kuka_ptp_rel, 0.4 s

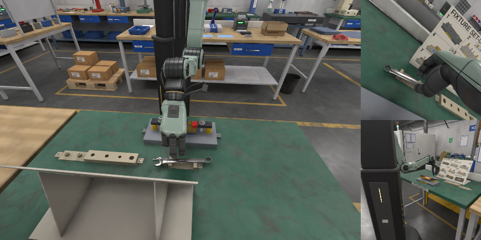R joints 56 13 95 5 -71 -8, 444 -464 927, 1 -1 -100, 68 -74 1, 26, tips 18 32 149, 30 76 150, 7 78 151, -13 50 72. Torso joints 754. Base. Camera 743 -728 1367, -58 53 -62, 67 74 0

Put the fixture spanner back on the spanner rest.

PTP_REL {A1 5.39, A2 -4.83, A3 15.57, A4 2.75, A5 -11.38, A6 -3.68}
GRIP(57.8)
SET_thumb({thumb_x 1.0, thumb_y -13.4, thumb_z 0.0})
SET_index({index_x 0.0, index_y 14.2, index_z -0.1})
SET_middle({middle_x 0.9, middle_y 13.8, middle_z -0.4})
SET_ring({ring_x 0.0, ring_y -1.2, ring_z 5.2})
